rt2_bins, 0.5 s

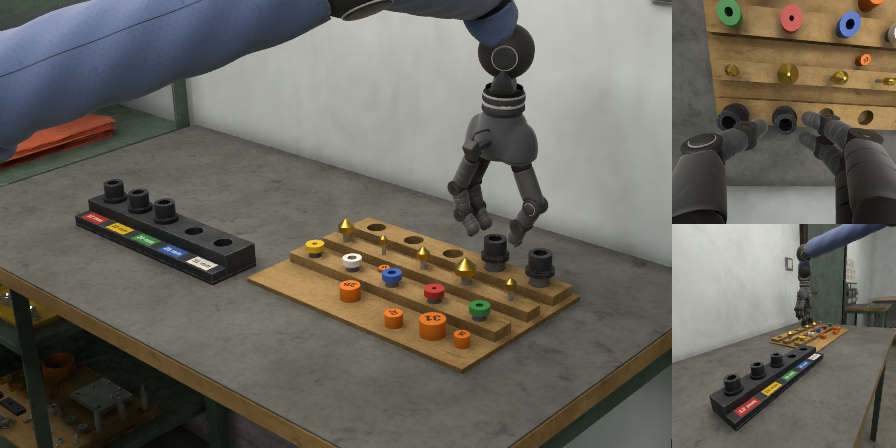R 886 -407 94, 0 5 -100, -11 99 5, 42, tips 0 -33 176, 15 32 178, -15 31 178. Camera -223 -1445 751, 57 72 -39, 78 -63 -4

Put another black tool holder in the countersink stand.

0 128 128 114 128 128 128 207 128 132 128 128 123 128 128 122 128
